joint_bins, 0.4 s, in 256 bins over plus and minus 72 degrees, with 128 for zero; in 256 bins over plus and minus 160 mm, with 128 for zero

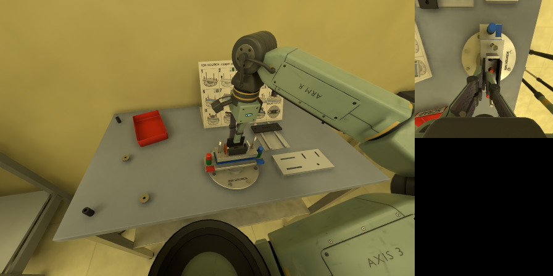R joints 80 109 -62 120 -60 102 -53, 570 -82 998, 1 0 -100, -98 -20 -1, 4. Torso joints 597. Base. Head 2 45. Camera 237 2 1329, 70 2 -71, 3 -100 0

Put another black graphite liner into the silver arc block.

128 128 127 129 127 127 128 0 128 128 128 128 128 128
